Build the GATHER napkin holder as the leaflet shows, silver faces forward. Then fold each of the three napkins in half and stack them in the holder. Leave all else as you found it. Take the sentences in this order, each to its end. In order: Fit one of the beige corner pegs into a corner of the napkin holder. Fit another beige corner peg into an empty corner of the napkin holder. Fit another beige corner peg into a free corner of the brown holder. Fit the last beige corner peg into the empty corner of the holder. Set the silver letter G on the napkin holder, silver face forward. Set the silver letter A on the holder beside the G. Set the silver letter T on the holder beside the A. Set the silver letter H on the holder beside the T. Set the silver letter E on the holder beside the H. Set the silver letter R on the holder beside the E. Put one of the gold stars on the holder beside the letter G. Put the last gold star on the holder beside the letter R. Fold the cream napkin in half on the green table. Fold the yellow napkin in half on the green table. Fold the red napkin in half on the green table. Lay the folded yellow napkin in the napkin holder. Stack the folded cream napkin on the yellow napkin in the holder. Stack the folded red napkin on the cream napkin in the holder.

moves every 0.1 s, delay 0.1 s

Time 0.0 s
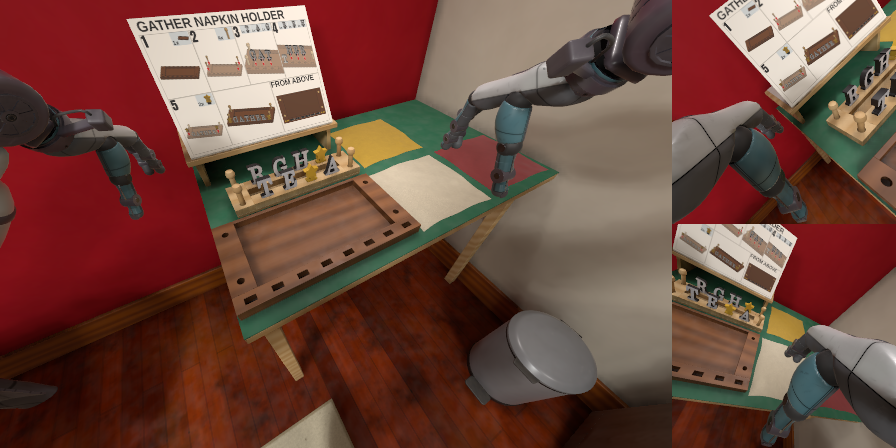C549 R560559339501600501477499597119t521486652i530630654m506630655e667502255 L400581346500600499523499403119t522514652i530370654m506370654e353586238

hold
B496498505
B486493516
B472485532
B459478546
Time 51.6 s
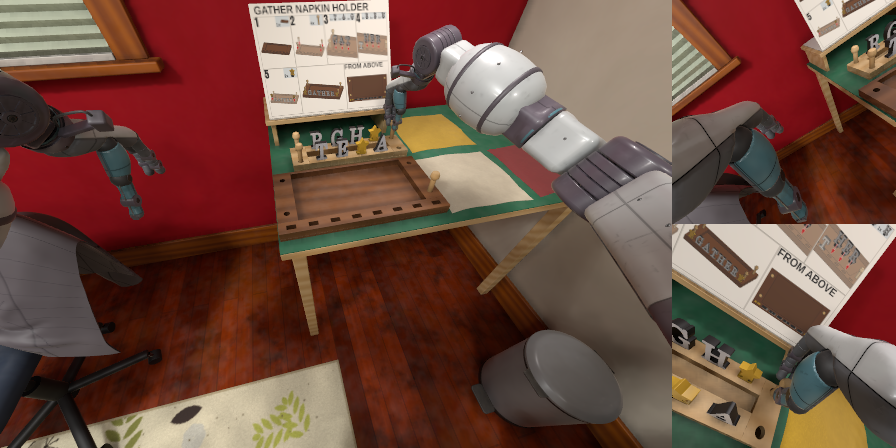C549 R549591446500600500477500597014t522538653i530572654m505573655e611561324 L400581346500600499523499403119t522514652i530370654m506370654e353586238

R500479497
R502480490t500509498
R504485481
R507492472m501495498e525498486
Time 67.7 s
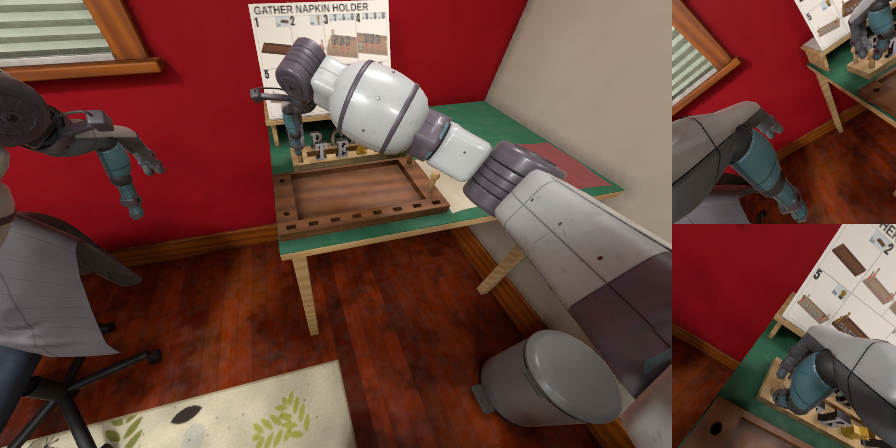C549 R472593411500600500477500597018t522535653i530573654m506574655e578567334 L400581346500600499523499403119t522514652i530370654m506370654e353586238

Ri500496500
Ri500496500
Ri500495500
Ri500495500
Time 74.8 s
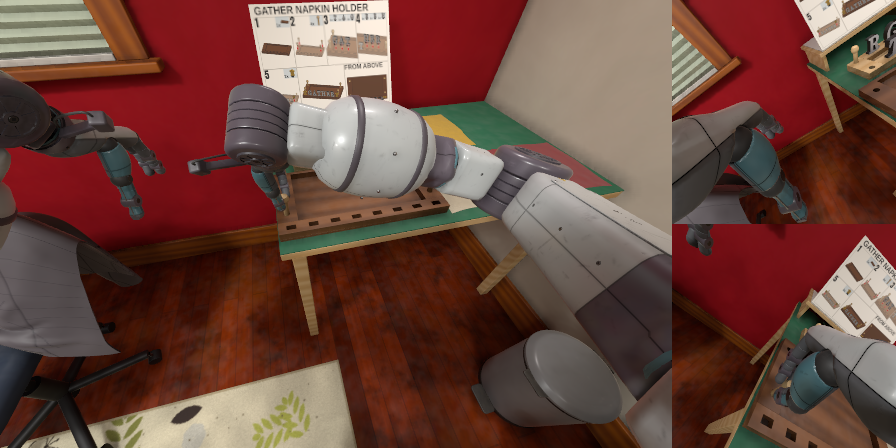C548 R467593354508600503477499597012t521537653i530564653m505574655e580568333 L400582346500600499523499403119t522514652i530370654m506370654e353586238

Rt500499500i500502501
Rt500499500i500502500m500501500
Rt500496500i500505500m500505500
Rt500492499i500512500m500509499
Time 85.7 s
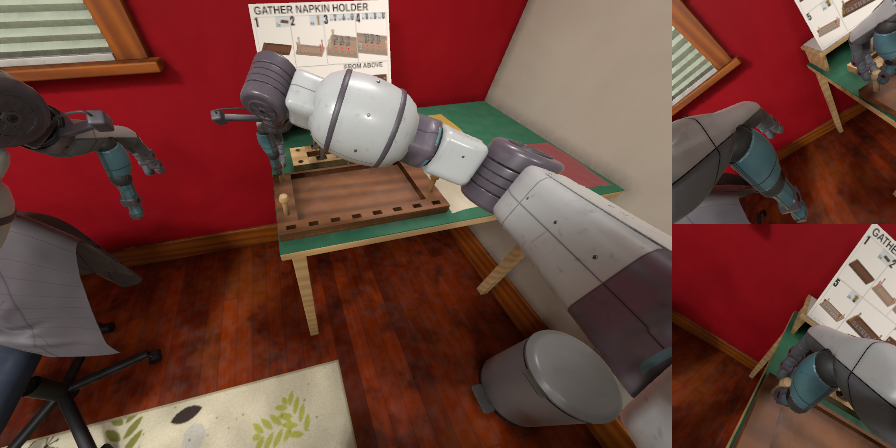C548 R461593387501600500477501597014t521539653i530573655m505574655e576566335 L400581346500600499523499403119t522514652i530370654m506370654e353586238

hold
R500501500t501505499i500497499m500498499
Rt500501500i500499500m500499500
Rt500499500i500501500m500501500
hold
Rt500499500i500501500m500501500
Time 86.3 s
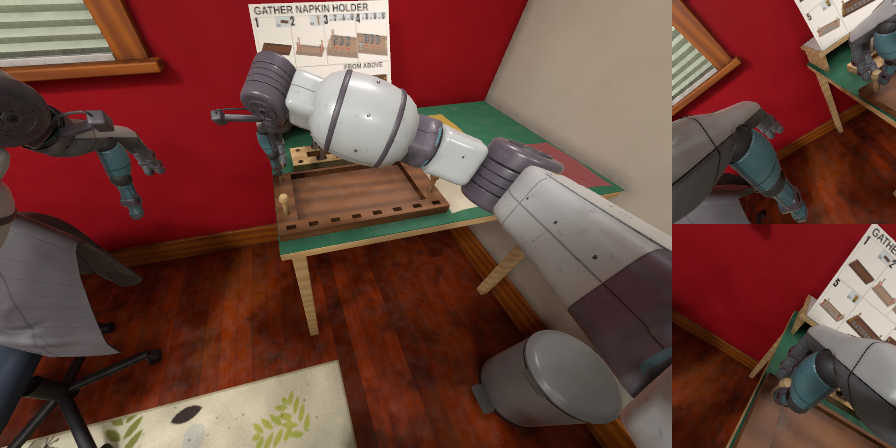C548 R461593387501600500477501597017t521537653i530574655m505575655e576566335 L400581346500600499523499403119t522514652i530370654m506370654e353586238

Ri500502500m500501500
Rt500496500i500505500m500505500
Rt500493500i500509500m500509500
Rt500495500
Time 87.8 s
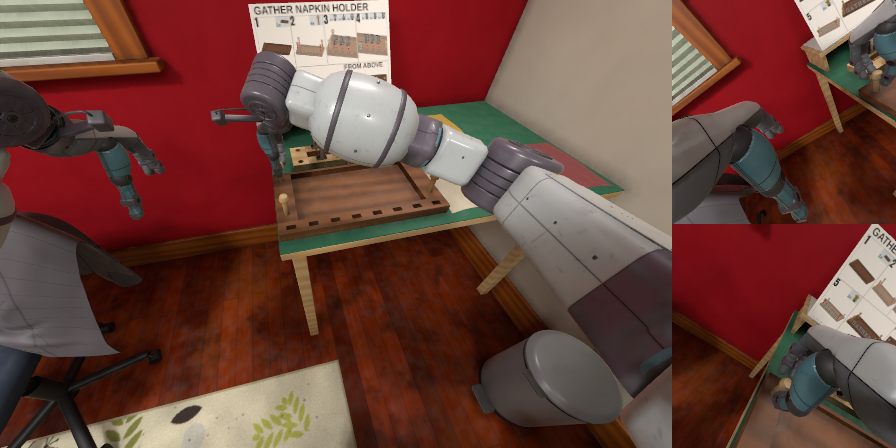C549 R461593387501600500477501597032t522532653i530584655m505584654e576566335 L400581346500600499523499403119t522514652i530370654m506370654e353586238

R500482500
R501481501
R505480506501500500500
R510483512e508488502
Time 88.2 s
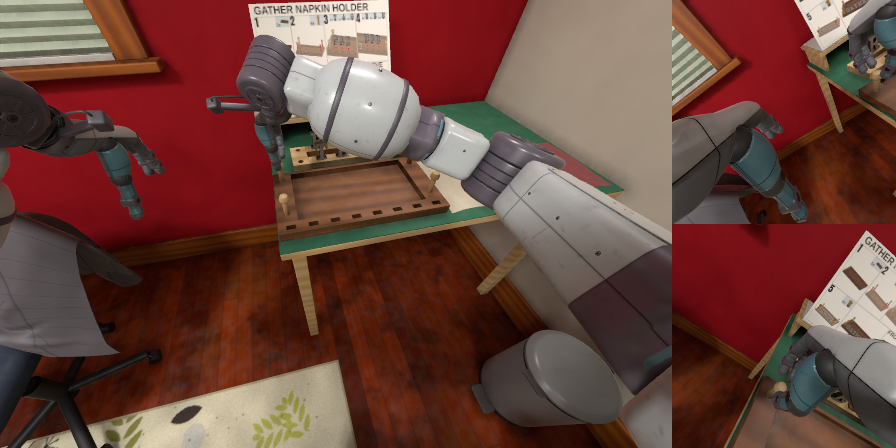C549 R461587387501600500477500597032t522532653i530584655m505584654e575563336 L400581346500600499523499403119t522514652i530370654m506370654e353586238

R516489519501500501500
R520495524501500501500
R523499527502500501500
R524500528
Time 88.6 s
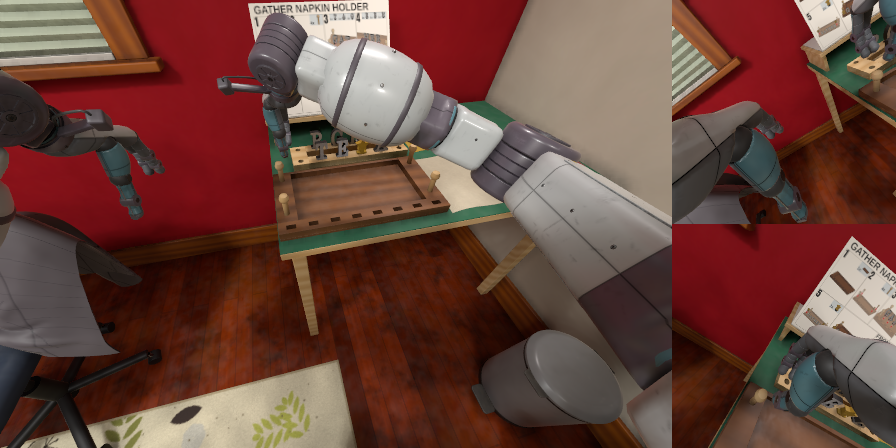C549 R467581394500600501477499597032t522532653i530584655m505584654e579560336 L400581346500600499523499403119t522514652i530370654m506370654e353586238

R524501529502500500500e516497496
R525500530502500501500e517496496
R526500531502499501500
R527501531502500501500
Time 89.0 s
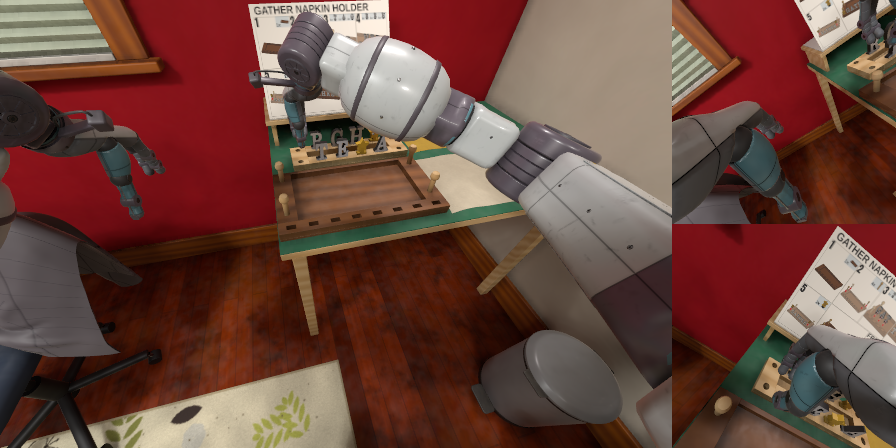C549 R477582406500600504477496597032t522532653i530584655m505584654e586559334 L400581346500600499523499403119t522514652i530370654m506370654e353586238

R526500531502500501500
R525500530502500501500
R525500530
R524500529502500500500e508494499
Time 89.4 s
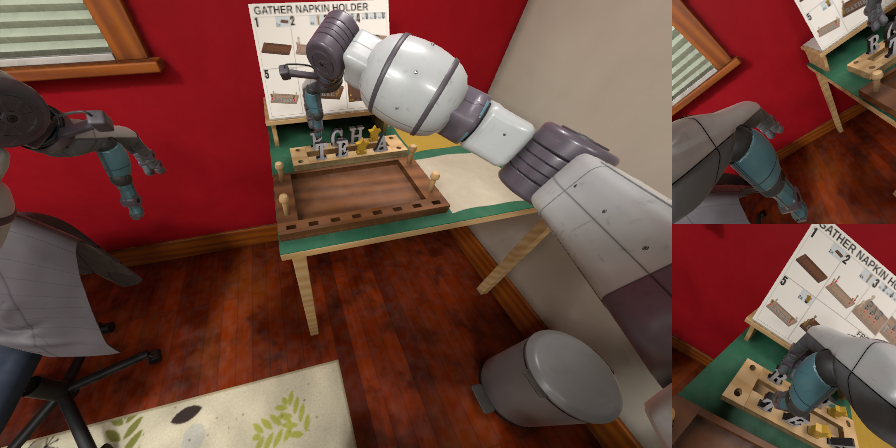C549 R488582419498600506476494597032t522532653i530584655m505584654e591559333 L400581346500600499523499403119t522514652i530370654m506370654e353586238

R523500528
R521501526
R518507521
R514513516
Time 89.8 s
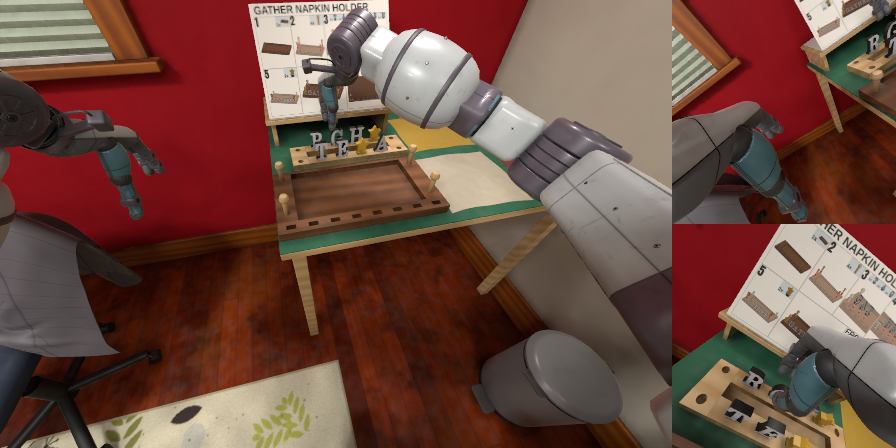C549 R498582430499600507476493597032t522532653i530584655m505584654e593557333 L400581346500600499523499403119t522514652i530370654m506370654e353586238

R508518510
R503519504
R500518500
R500515499
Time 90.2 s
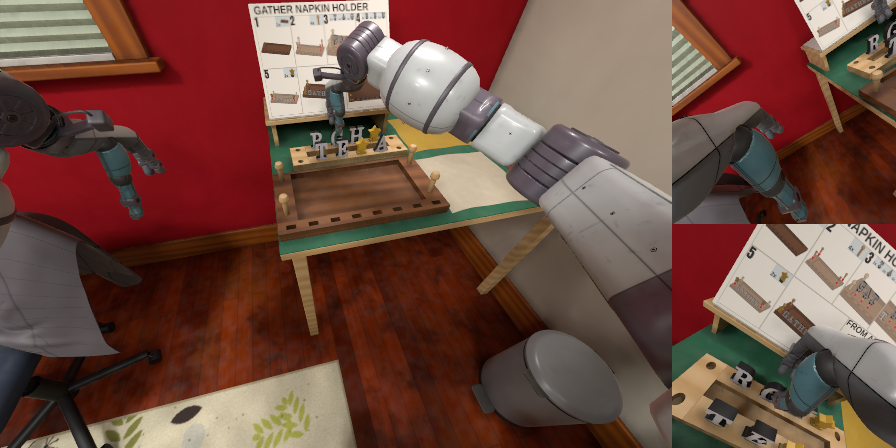C549 R501588435498600507476493597032t522532653i530584655m505584654e593560332 L400581346500600499523499403119t522514652i530370654m506370654e353586238

R500509500
hold
hold
hold
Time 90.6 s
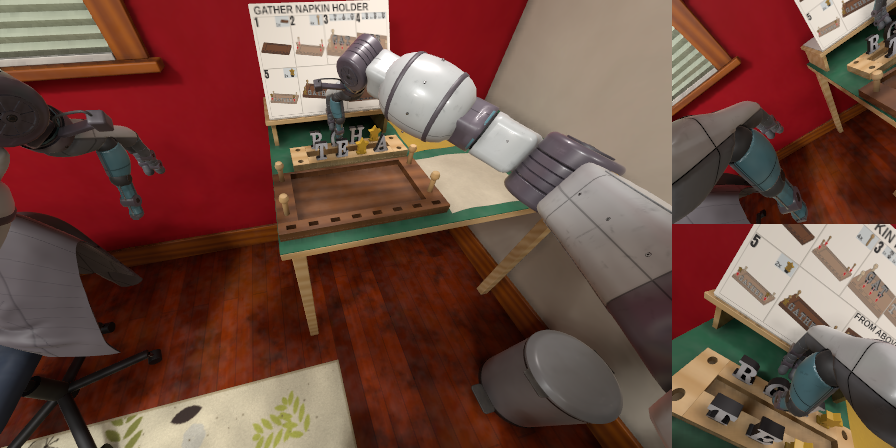C549 R501592435499600507476492597032t522532653i530584655m505584654e594562331 L400581346500600499523499403119t522514652i530370654m506370654e353586238

R500499500t500504500i500495500m501497500
Rt500506500i500494500m501495500
R500499500i500494500
Rt500505500i500494500m500496500
Rt500504500i500494500m500496500
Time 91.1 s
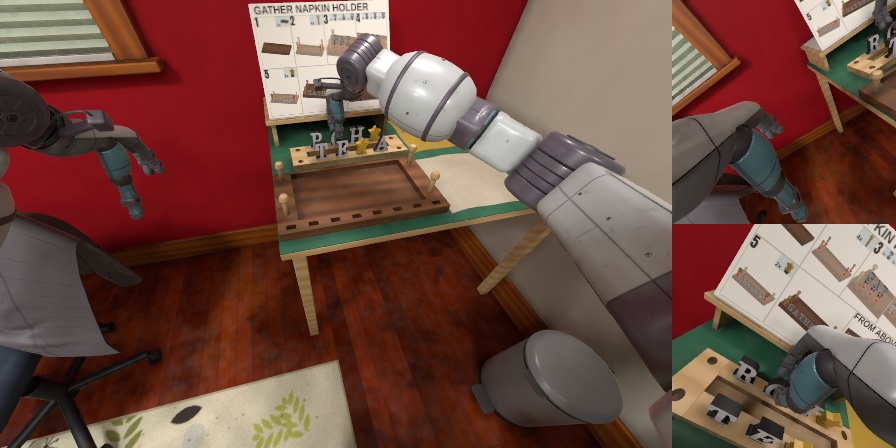C549 R501592435499600507476493597021t522538653i530577655m506579654e594562331 L400581346500600499523499403119t522514652i530370654m506370654e353586238

Rt500505500i500493500m500496500
Rt499505500i500493500m500495500
Rt499500500i500498499m500495500
R500500500m500495500
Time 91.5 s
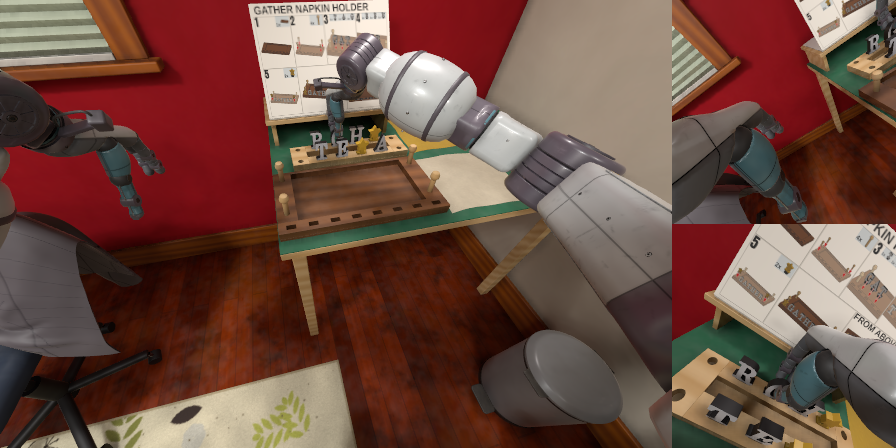C549 R501592435499600507476492597012t521541654i530571656m506574655e594562331 L400581346500600499523499403119t522514652i530370654m506370654e353586238

Rt501506498i499495498m500500499
Rt501511497i499492498
Rt501514497i500491498m500500499
Rt502512497m500498499
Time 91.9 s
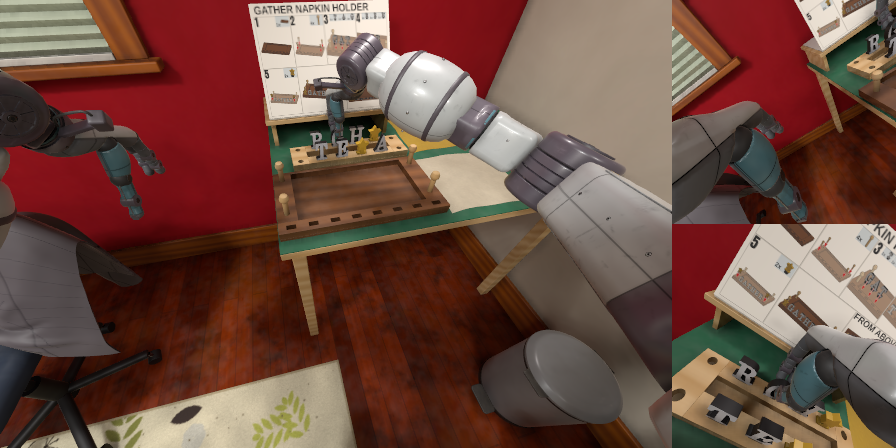C549 R501592435499600507476493597011t520541653i530570655m506574654e594562331 L400581346500600499523499403119t522514652i530370654m506370654e353586238

Rm500497499
R500499500i499491497
R500495500
R500490500
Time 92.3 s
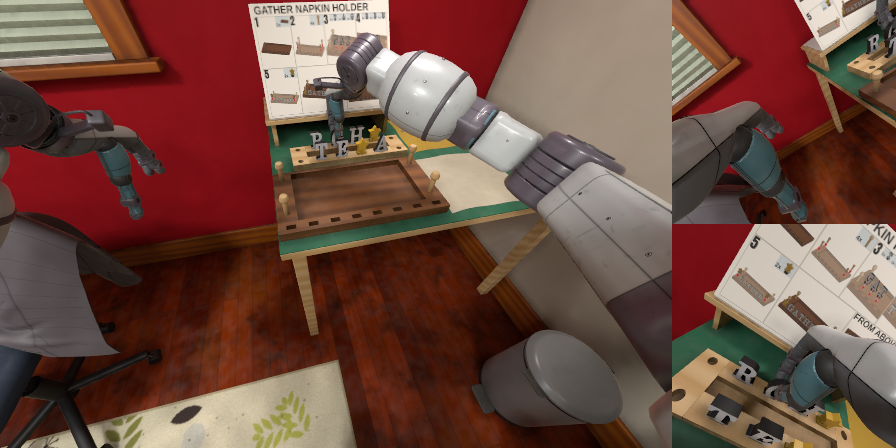C549 R501592435499600507476493597010t521542654i530570655m506574654e594562331 L400581346500600499523499403119t522514652i530370654m506370654e353586238

R500485500e501490502
R500483500
R501480500
R500479500
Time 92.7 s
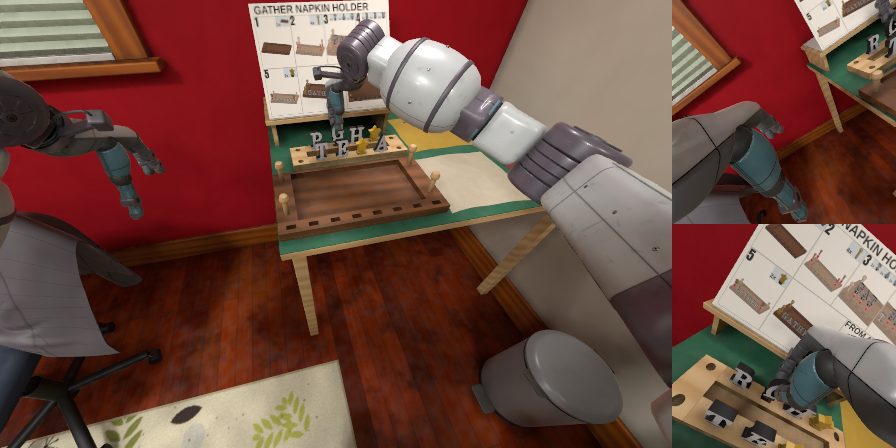C549 R501585435498600507476492597010t521542654i530570655m506574654e594559332 L400581346500600499523499403119t522514652i530370654m506370654e353586238

R500476500
R500474499
R499474494
R498475488
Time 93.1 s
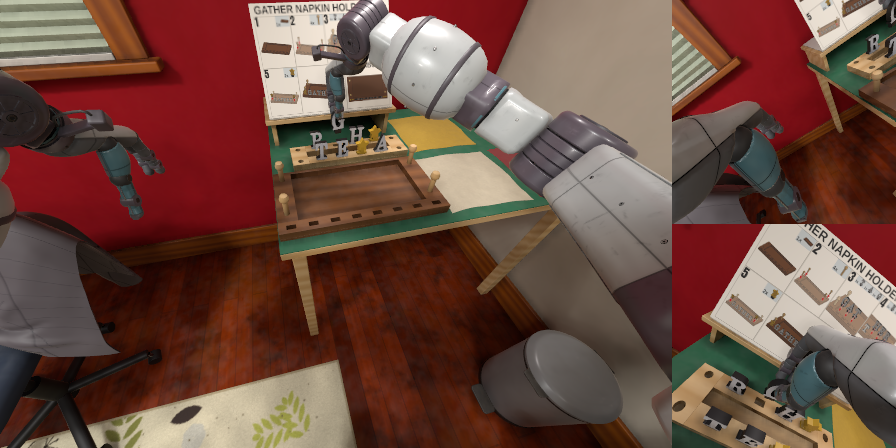C549 R501575435498600507476492597010t521542654i530570655m506574654e593555333 L400581346500600499523499403119t522514652i530370654m506370654e353586238

R497483479500501500500e509492498
R496491472
R494497467499502500500
R494500465499502500500
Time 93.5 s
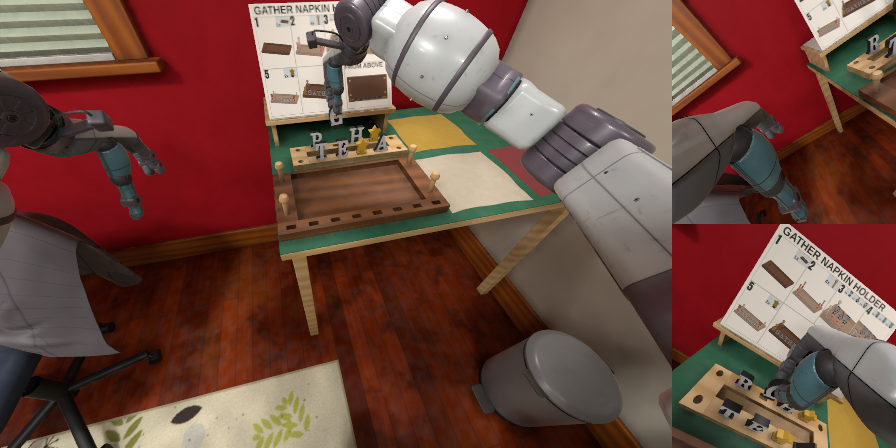C549 R500569427498600508477492597010t521542654i530570655m506574654e596552333 L400581346500600499523499403119t522514652i530370654m506370654e353586238

R494501463499502500500
R494500462499502500500e510502496
R493500462499502500500e509500496
R494501462499502500500
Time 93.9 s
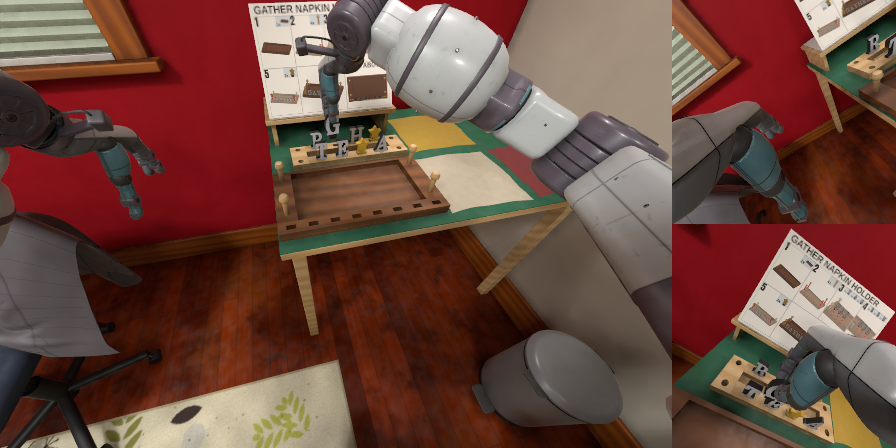C549 R497569410498600508481492598010t521542654i530570655m506574654e601554330 L400581346500600499523499403119t522514652i530370654m506370654e353586238

R493503461499502500500
R493505460499502499500
R493506461499502499500
R494506462499502500500e504503498
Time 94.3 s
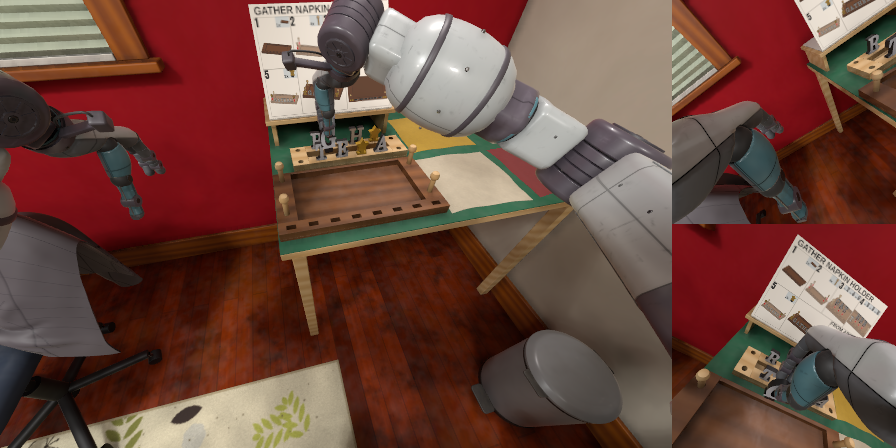C549 R495571394498600508483492598010t521542654i530570655m506574654e603556329 L400582346500600499523499403119t522514652i530370654m506370654e353586238

R494508462499502500500e502503499
R494508463499502499500e499504500
R493508464499502499500e497506500
R493508465499502500500e497506500
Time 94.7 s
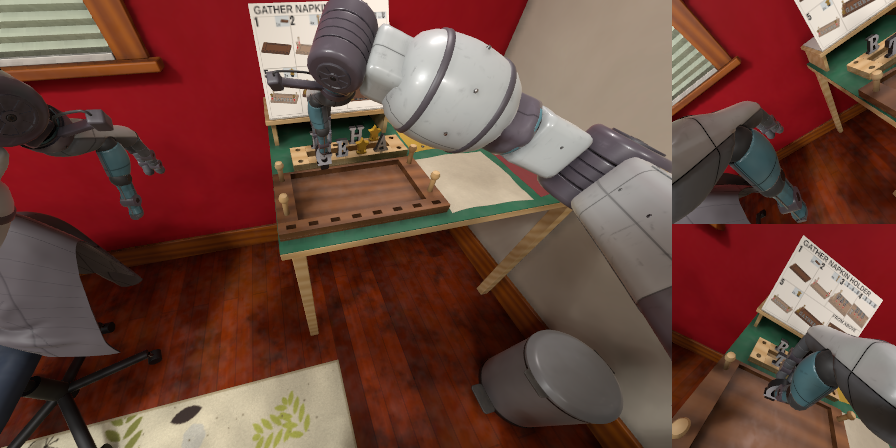C549 R492573380498600508486492599010t521542654i530570655m506574654e605557328 L400581346500600499523499403119t522514652i530370654m506370654e353586238

R494509466499502500500e496506500
R495508468499502500500e495505501
R495507469500502500500
R495507470
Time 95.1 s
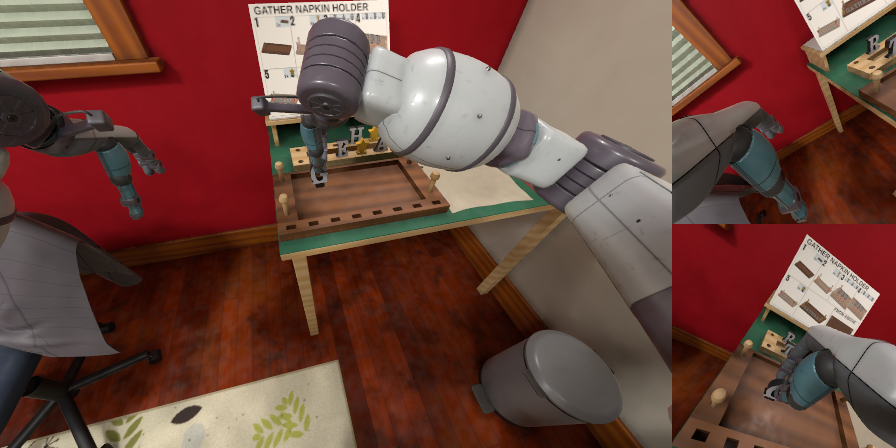C549 R490576366498600508489492599010t521542654i530570655m506574654e603560328 L400581346500600499523499403119t522514652i530370654m506370654e353586238

R495506472499501499500
R495505474e493501503
R496505477e497493503
R497505479e500487503
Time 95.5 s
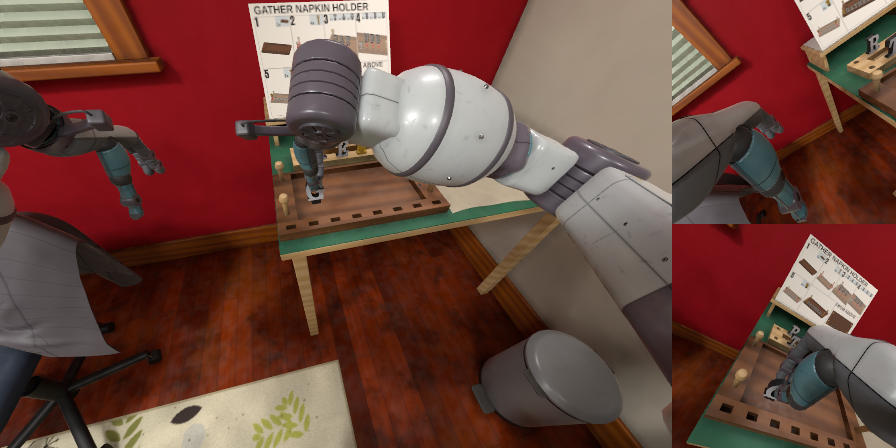C549 R488579353498600508491492599010t521542654i530570655m506574654e601562328 L400581346500600499523499403119t522514652i530370654m506370654e353586238

R497507482e499491503
R497509485
R498511492
R500511497
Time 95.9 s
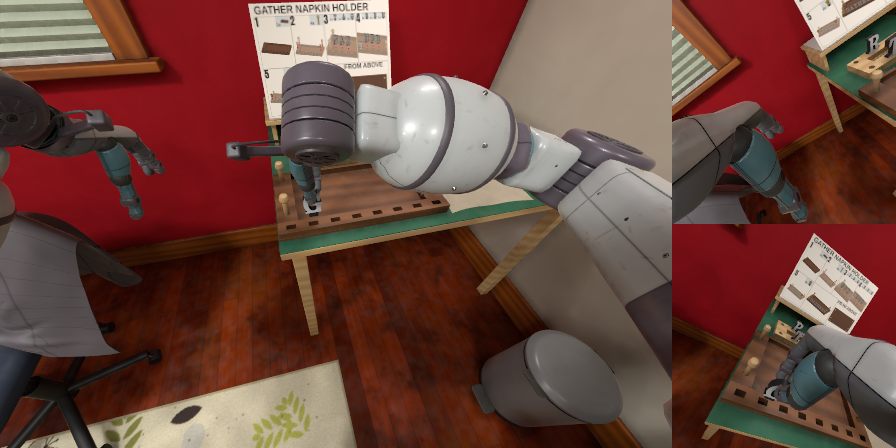C548 R487582346499600508491492599010t521542654i530570655m506574654e600559330 L400581346500600499523499403119t522514652i530370654m506370654e353586238

R501507499
hold
hold
hold
R500501501
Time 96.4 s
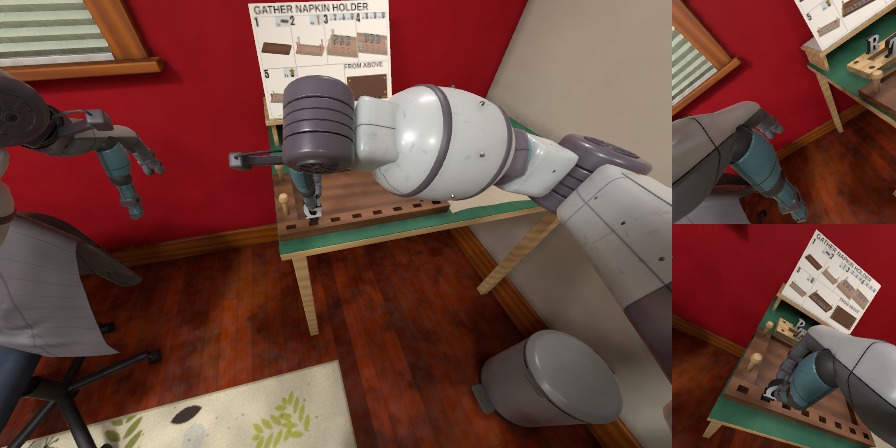C549 R487585346499600508491492599010t521542654i530570655m506574654e601561329 L400581346500600499523499403119t522514652i530370654m506370654e353586238

R500502501501500501500
R500503500501499502500
R500504499502499502500
R500505499501499502500
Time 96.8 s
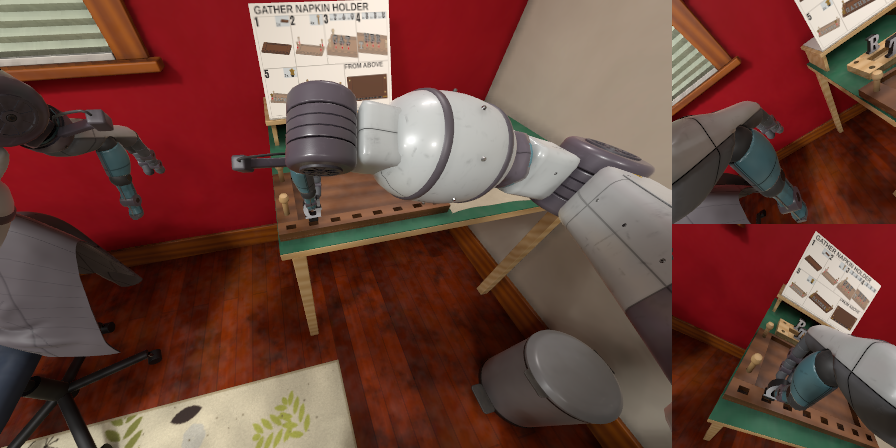C549 R487586346497600509490491599010t521542654i530570655m506574654e602562328 L400581346500600499523499403119t522514652i530370654m506370654e353586238

R499505500
R500503501
R500503500
R500503500t503511497
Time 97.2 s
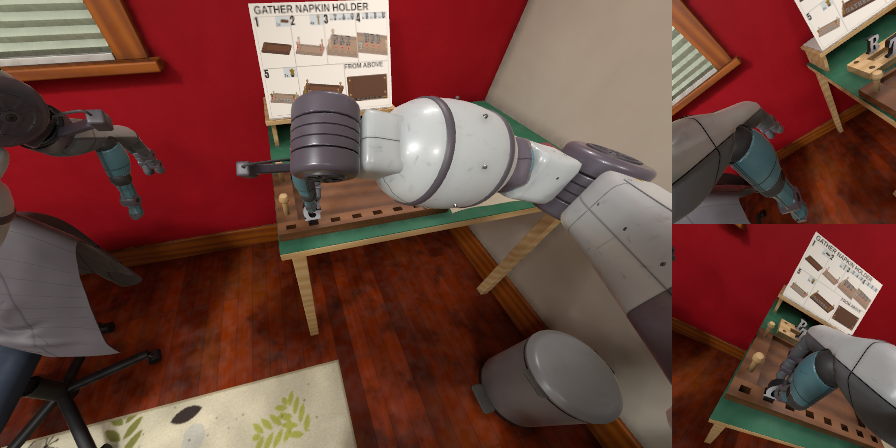C549 R487587346496599509489490599010t521542654i530570655m506574654e603563327 L400581346500600499523499403119t522514652i530370654m506370654e353586238

R500504500
R500504500
R500504500
R500503500
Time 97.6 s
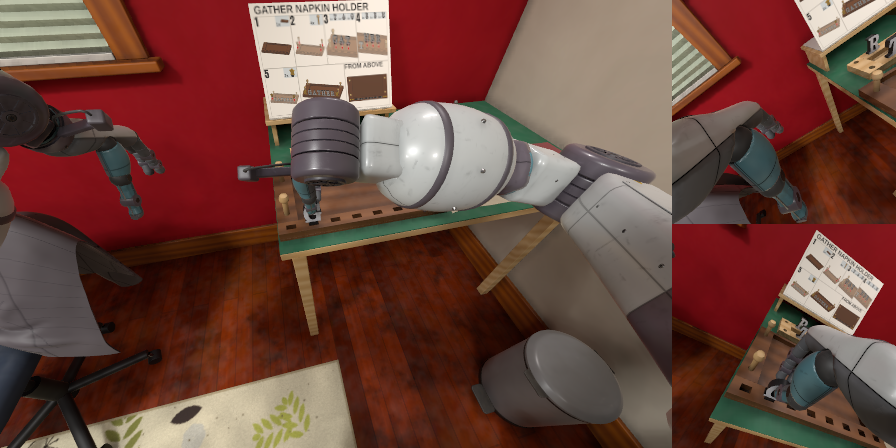C549 R487589346496599509489490599010t521542654i530570655m506574654e603564327 L400581346500600499523499403119t522514652i530370654m506370654e353586238

R500503500
R500504500501500500500
R500504500
R500503500
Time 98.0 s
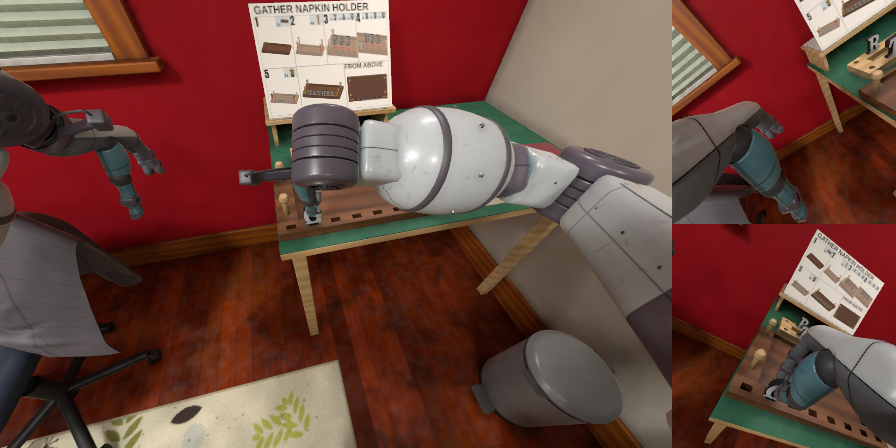C549 R487590346496599510489490599010t521542654i530570655m506574654e603565327 L400581346500600499523499403119t522514652i530370654m506370654e353586238

R500503500
R500503500
R500504500
hold
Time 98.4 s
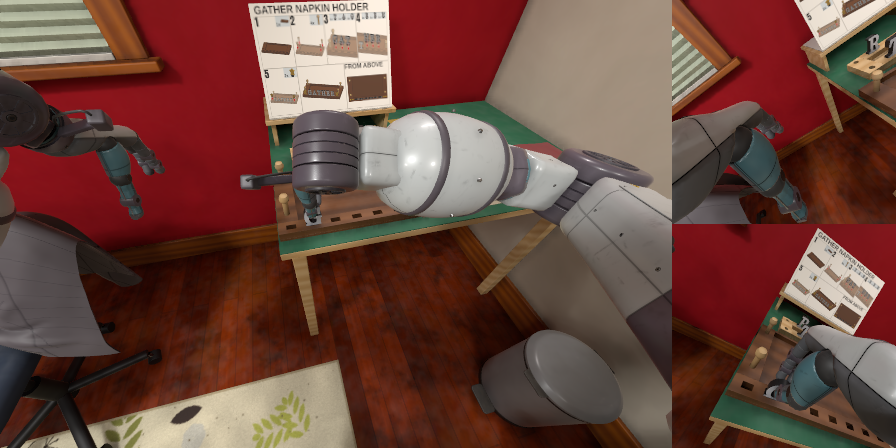C549 R487592346496599510489489599010t521542654i530570655m506574654e603566326 L400581346500600499523499403119t522514652i530370654m506370654e353586238

hold
R500500500
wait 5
R500501500t503515495i500489496m500496498
R500503500t504522492i499484494m500493497
R500505500t504523492
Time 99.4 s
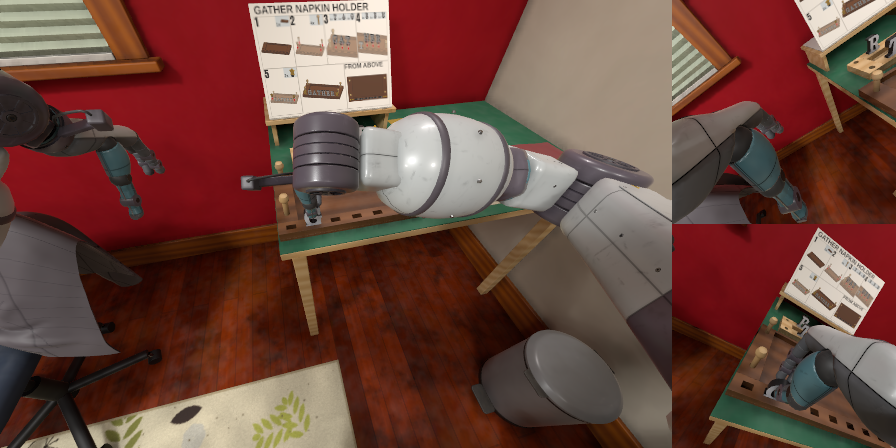C549 R487592346496599510489489599010t521542653i530570655m506574654e604566326 L400581346500600499523499403119t522514652i530370654m506370654e353586238

R500505500
R500506500
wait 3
R500506500
hold
R500507500
hold
hold
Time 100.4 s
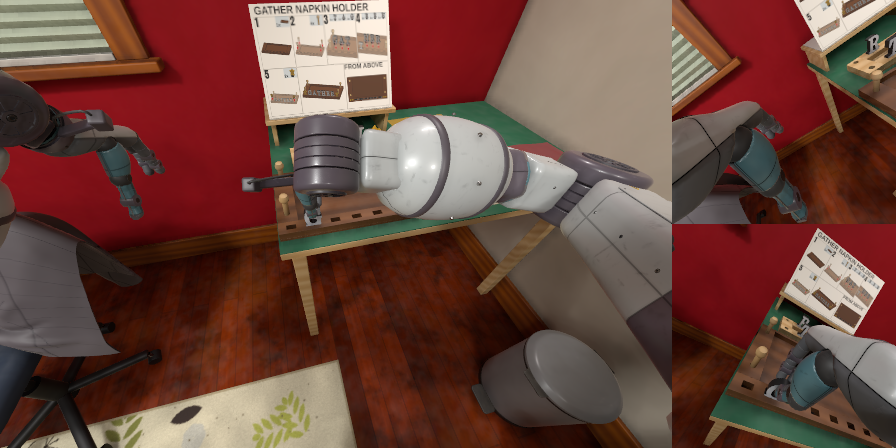C548 R487592346495599511489489599009t521543653i529570655m506573654e604567326 L400581346500600499523499403119t522514652i530370654m506370654e353586238

hold
R500504500
R500502500
R500501501
R500499500
R500498500
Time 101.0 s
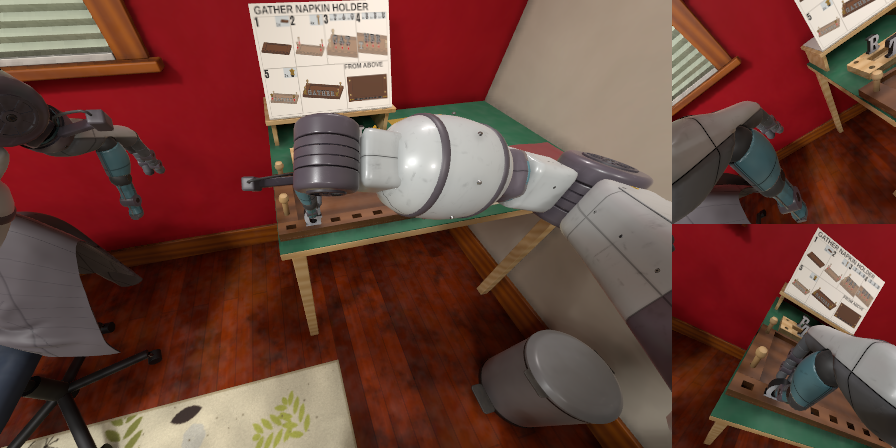C549 R487592346496599510489489599009t521543653i529570655m506573654e604566326 L400581346500600499523499403119t522514652i530370654m506370654e353586238

R499498500
R500498500
R500498500
hold
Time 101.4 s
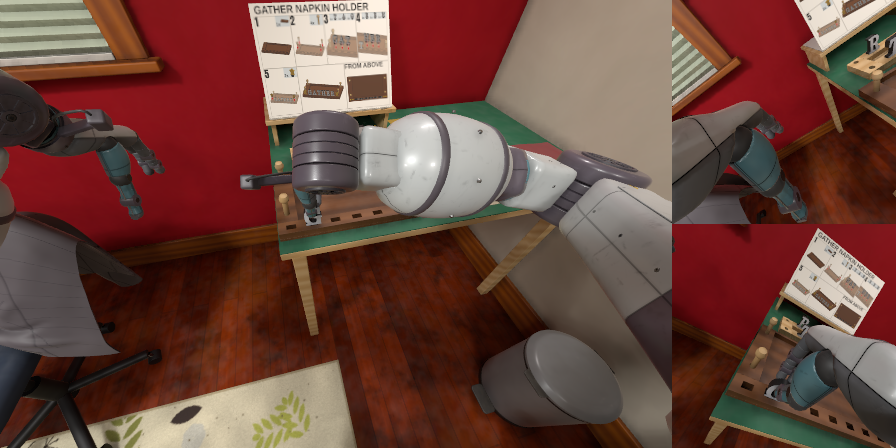C549 R487591346496599510489489599009t521543653i529570655m506573654e603566326 L400581346500600499523499403119t522514652i530370654m506370654e353586238

hold
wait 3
R500501500500499501500
R501502500501498501500
R501502500501497501500
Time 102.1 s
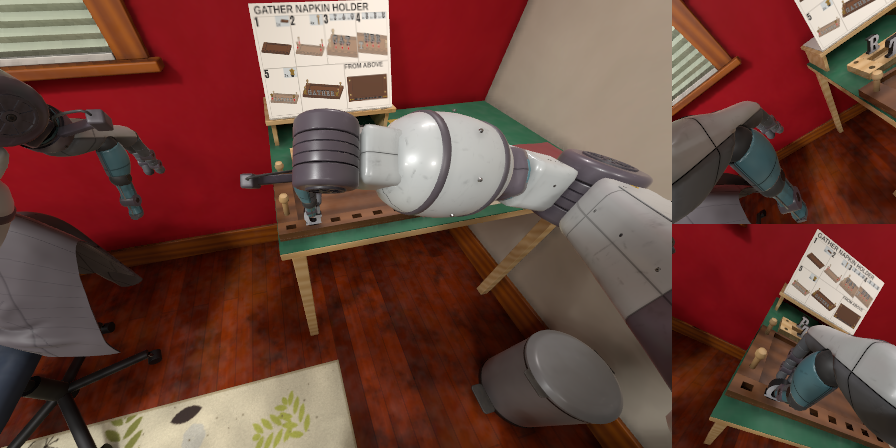C549 R487591346495599510489489599009t521543653i529570655m506573654e604566326 L400581346500600499523499403119t522514652i530370654m506370654e353586238

R501502499501497502500
R500502499
R500503500500499501500
Rt503522493i500483494
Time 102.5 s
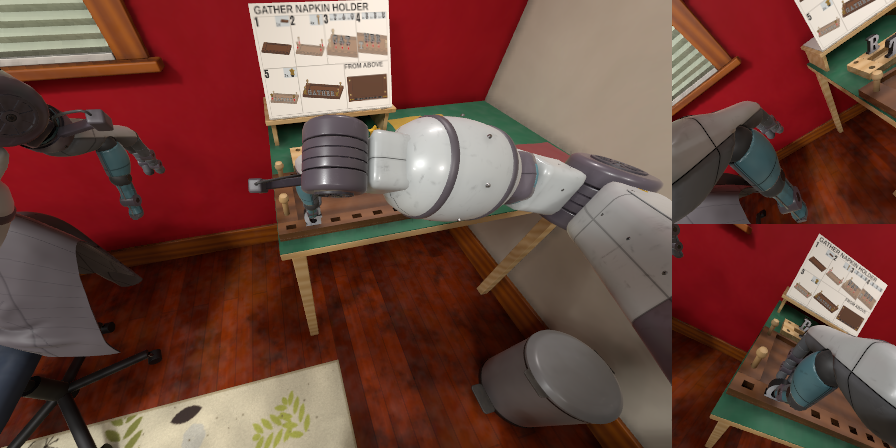C549 R487592346493599511486488598009t521543653i529570655m506573654e606567325 L400581346500600499523499403119t522514652i530370654m506370654e353586238

hold
hold
Rt501511497i499491497m500497499
Rt500500499i499500500m500499500
Rt500499500i500501500m500501500
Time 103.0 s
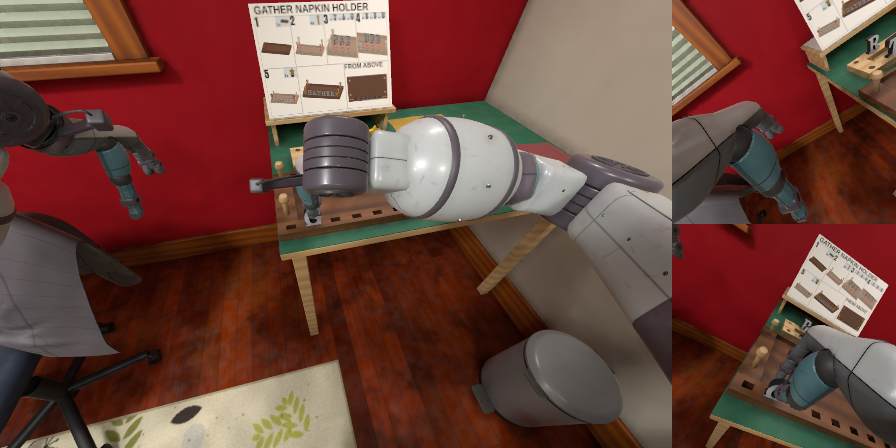C548 R487592346493599511485488598009t521542653i530570656m506573654e607567325 L400581346500600499523499403119t522514652i530370654m506370654e353586238

Ri500501500
Ri500501500m500501500
Rt501500500m500502500
Rt501496500i500505499m500506500
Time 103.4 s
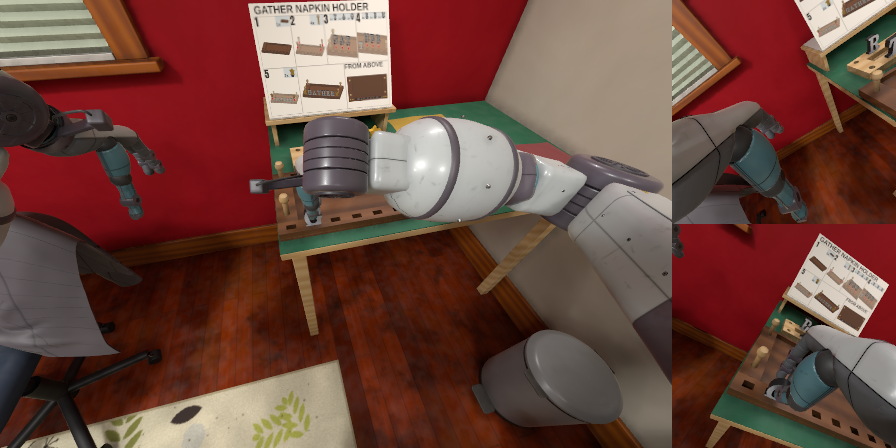C549 R487592346493599511485488598013t521540653i530572656m506575654e607567324 L400581346500600499523499403119t522514652i530370654m506370654e353586238

Rt501491500i500515500m500509500
Rt500493500i500510499m500506501
Rt500498500i500504499m500502500
Ri500498499m500499500
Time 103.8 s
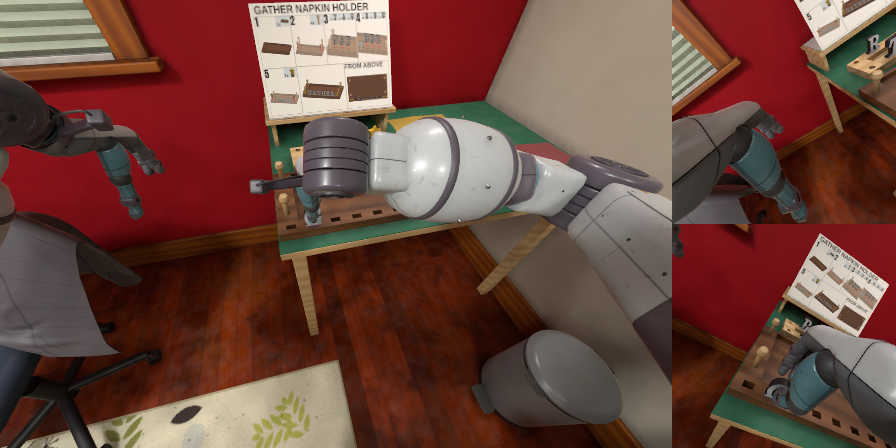C549 R487593346493599511485488598030t522533653i530584655m506583654e607567324 L400581346500600499523499403119t522514652i530370654m506370654e353586238

hold
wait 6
R500495500
R500489500
R500484500
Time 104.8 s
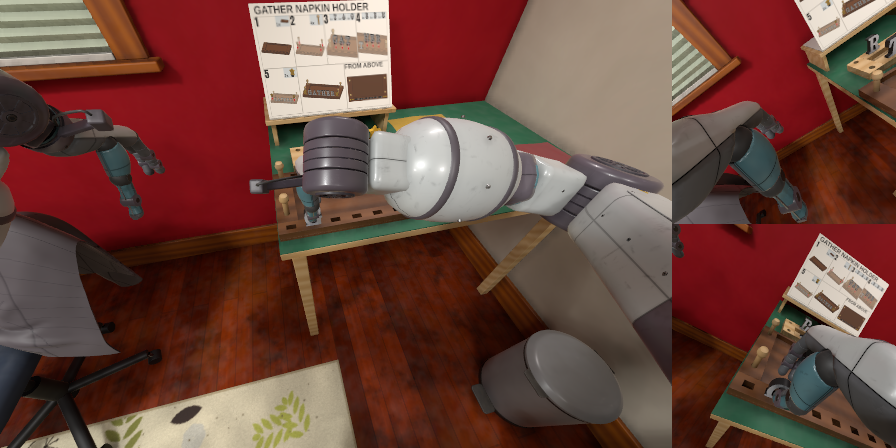C549 R487592346493599511485488598028t522534653i530582654m506582654e607567325 L400581346500600499523499403119t522514652i530370654m506370654e353586238

R501483501e498488504
R503482504
R506483509
R510489516
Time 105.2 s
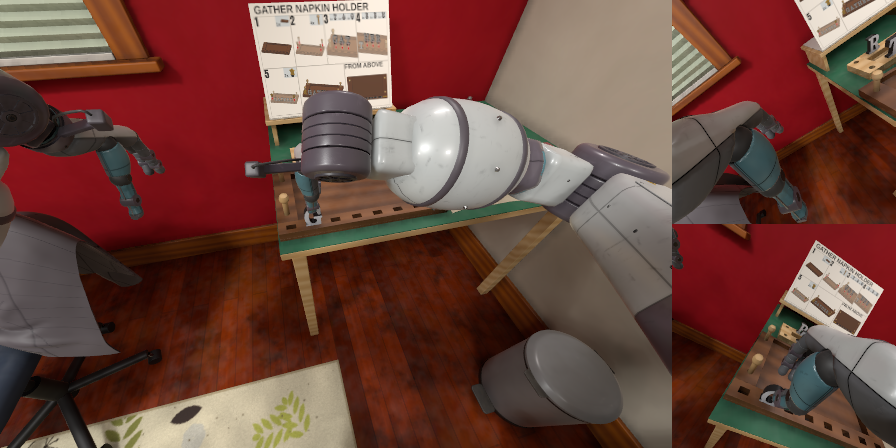C549 R487585346493599511485488598028t522534653i530582654m506582654e606563326 L400581346500600499523499403119t522514652i530370654m506370654e353586238

R513494521
R516498525
R516500526
R517501528500499499500e519494491
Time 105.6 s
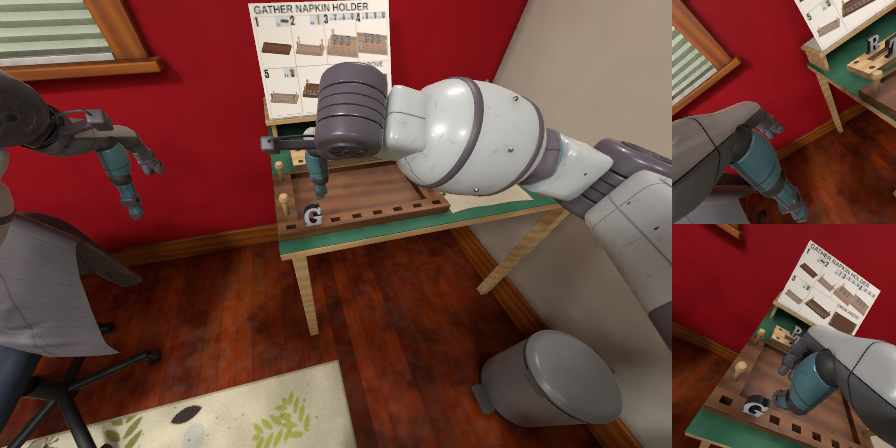C549 R492582354493599511485488598028t522534653i530582654m506582654e612561324 L400581346500600499523499403119t522514652i530370654m506370654e353586238

R518500529e518492491
R519499531500499499500
R520500532
R521500534500498499500
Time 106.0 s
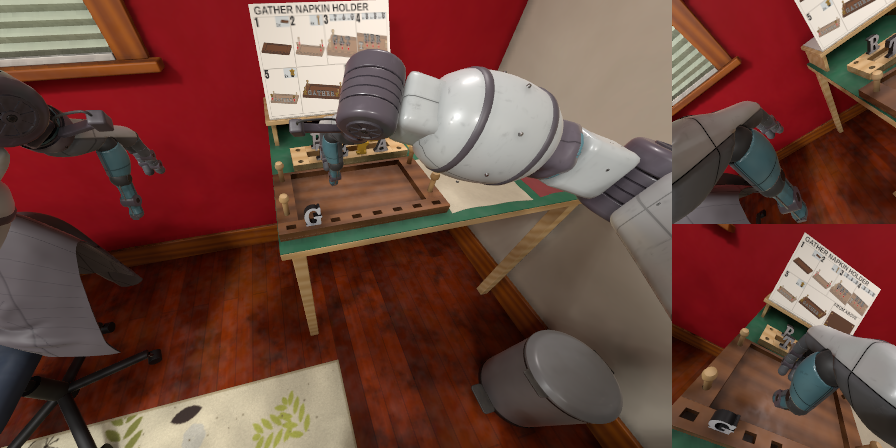C549 R498582364494599510484489598028t522534653i530582654m506582654e618558320 L400581346500600499523499403119t522514652i530370654m506370654e353586238

R521500534
R521500534499498499500
R521501534e509494495
R521500535500499499500e510494495
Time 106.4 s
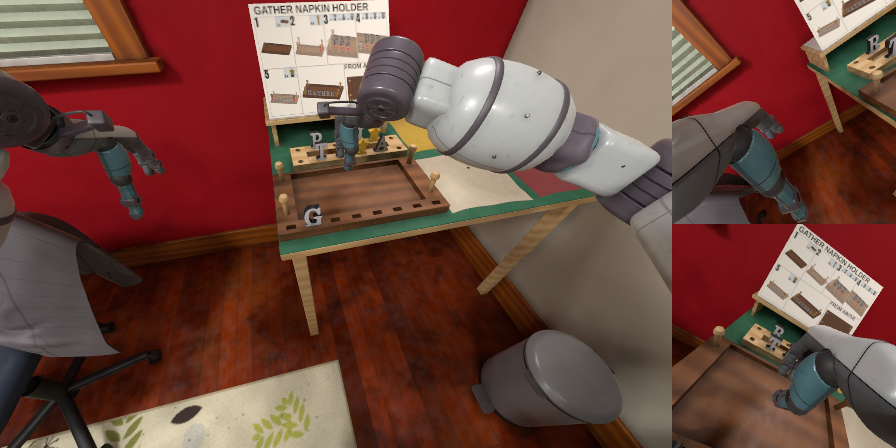C549 R508582380496600509481491598027t522534653i530582654m506582654e623557317 L400581346500600499523499403119t522514652i530370654m506370654e353586238

R522500536500498499500e507495496
R521500535e505497497
R522500535500499499500e504497498
R521500534500498499500e502497499
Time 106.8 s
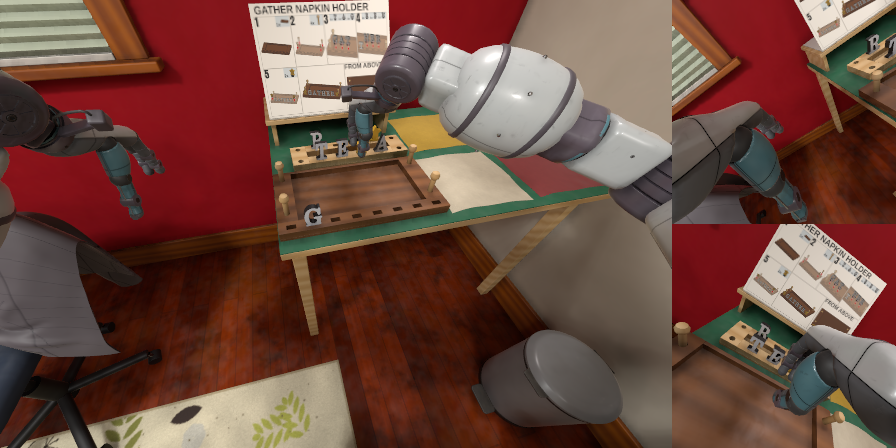C549 R517582395497600507478492597027t522534653i530582654m506582654e626555316 L400581346500600499523499403119t522514652i530370654m506370654e353586238

R521500534e501497500
R521500533500499499500
R520500533
R519499531
